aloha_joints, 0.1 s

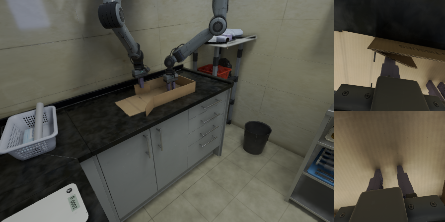R joints 4 8 -80 67 -11 -59 49, 129 19 815, 0 0 -100, 64 -77 0, 33. L joints -47 1 -5 100 4 -54 40, 86 223 871, 0 0 -100, 65 -76 0, 0. Torso joints 731. Base. Camera -1046 -55 1338, 86 8 -51, 6 -100 -6
[-0.817, 0.012, -0.079, 1.753, 0.078, -0.937, 0.704, 0.00, 0.074, 0.147, -1.388, 1.165, -0.198, -1.027, 0.861, 0.35, 0.731, 0.000, 0.000, 0.000]

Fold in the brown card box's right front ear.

[-0.855, 0.021, -0.128, 1.825, 0.141, -0.971, 0.686, 0.00, 0.078, 0.124, -1.396, 1.102, -0.189, -0.988, 0.855, 0.35, 0.729, 0.000, 0.000, 0.000]
